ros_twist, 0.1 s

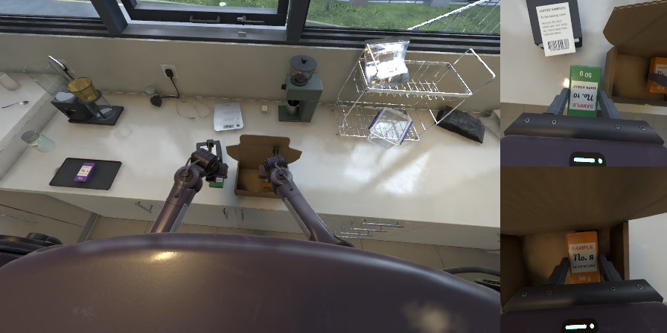R 514 -57 56, 25 0 -97, 1 -100 1, 57. L 461 173 143, 26 0 -97, 0 -100 0, 57. Base. Camera 122 6 839, 49 4 -87, 8 -100 0

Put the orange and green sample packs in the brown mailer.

right_twist: {linear: {x: 0.008, y: 0.000, z: -0.076}, angular: {x: 0.00, y: 0.00, z: 0.00}}
right_gripper: {position: 0.053}
left_twist: {linear: {x: 0.000, y: 0.000, z: 0.000}, angular: {x: 0.00, y: 0.00, z: 0.00}}
left_gripper: {position: 0.053}
cmd_vel: {linear: {x: 0.000, y: 0.000}, angular: {z: 0.00}}
